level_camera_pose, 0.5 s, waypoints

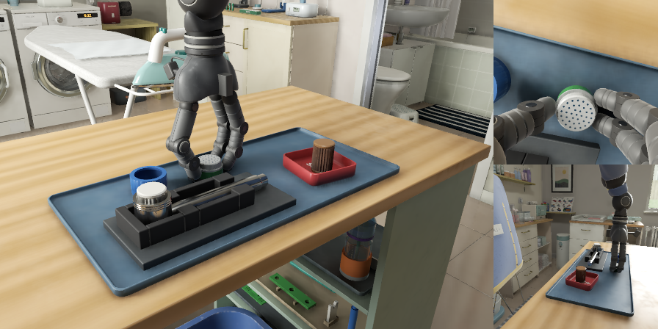R -57 294 642, 1 100 1, 65 -2 76, 39, tips 0 -33 177, 15 29 178, -15 29 178. Camera 321, 1 42 91, 100 -2 0
R486573410501600501565498576039t500500500i500500500m500500500

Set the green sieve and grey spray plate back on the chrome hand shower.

R486568409502600502560497580022t500512496i500494498m500494498
